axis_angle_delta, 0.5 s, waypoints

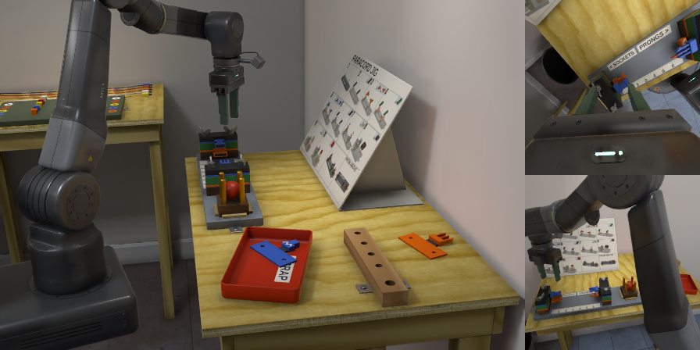R 516 258 959, 0 0 -100, -68 -73 0, 56. Base. Camera -15 -1214 1395, 36 86 -36, 92 -40 -2

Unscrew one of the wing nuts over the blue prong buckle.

position: -8.0 -18.4 -0.4; rotation: 0.00 0.01 1.00 27.9
base: 0.0 0.0 0.0
